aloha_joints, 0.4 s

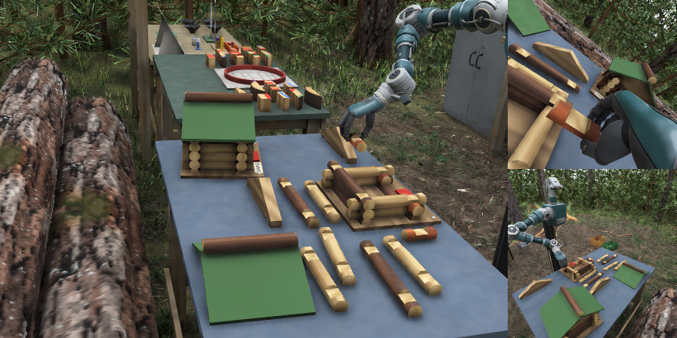R joints -16 77 -26 127 0 -57 91, 398 -331 149, 15 -6 -99, 93 -32 16, 28, tips 15 26 124, 21 69 125, 4 69 125, -12 62 121, -28 65 109. Torso joints 849. Base. Camera 1525 1010 789, -45 -79 -41, -88 48 4
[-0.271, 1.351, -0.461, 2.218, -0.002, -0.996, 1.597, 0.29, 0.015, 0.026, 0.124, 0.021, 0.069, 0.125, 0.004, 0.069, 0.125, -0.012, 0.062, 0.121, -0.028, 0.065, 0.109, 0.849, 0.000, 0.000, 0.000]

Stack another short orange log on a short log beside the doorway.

[-0.357, 1.268, -0.588, 2.297, -0.256, -1.066, 1.668, 0.14, 0.016, 0.046, 0.118, 0.021, 0.055, 0.122, 0.004, 0.062, 0.122, -0.013, 0.062, 0.121, -0.028, 0.065, 0.109, 0.850, 0.000, 0.000, 0.000]
